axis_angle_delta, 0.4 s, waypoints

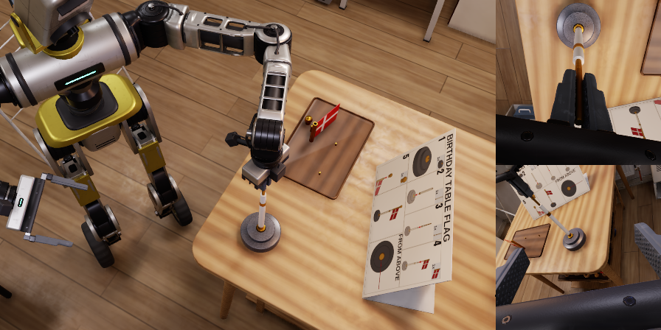R 400 -146 408, 52 75 -40, 70 -65 -30, 110. L 500 264 314, 0 0 -100, -31 95 0, 8. Camera 982 -79 1434, -42 26 -87, 51 86 1

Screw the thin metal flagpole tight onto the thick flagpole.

right position: 0.0 0.0 0.0; rotation: 0.09 -0.11 -0.99 0.1
left position: 0.0 0.0 -0.1; rotation: 0.00 -0.01 -1.00 38.7; gripper: 0.0
